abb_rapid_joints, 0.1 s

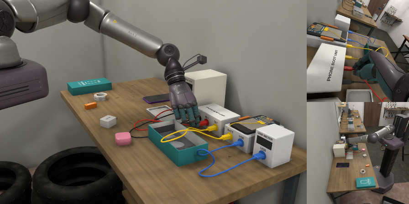R joints -18 87 -65 86 42 46 97, 489 -308 31, 17 -17 -97, -69 -72 0, 0, tips 15 38 126, 25 53 126, 7 51 127, -10 40 66, -22 39 60. Torso joints 791. Base. Camera -229 -730 408, 73 59 -35, 63 -78 0
MoveAbsJ [-18.2,86.8,-64.9,86.3,42.4,45.8,97.3], vmax, fine, tool0;
g_MoveTo 0.0;
Set_thumb [15.0,37.6,125.8];
Set_index [24.6,52.8,126.4];
Set_middle [6.6,50.8,127.1];
Set_ring [-10.2,40.4,65.6];
Set_little [-21.6,39.0,59.7];
Set_torso [791.0];
Set_base [0.0,0.0,0.0];

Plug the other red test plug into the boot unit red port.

MoveAbsJ [-18.2,86.9,-64.9,86.2,42.4,45.7,97.3], vmax, fine, tool0;
g_MoveTo 0.4;
Set_thumb [22.0,86.5,95.7];
Set_index [16.7,27.1,113.3];
Set_middle [4.1,29.7,111.0];
Set_ring [-10.2,40.4,62.6];
Set_little [-20.6,39.0,56.7];
Set_base [0.1,0.0,0.0];
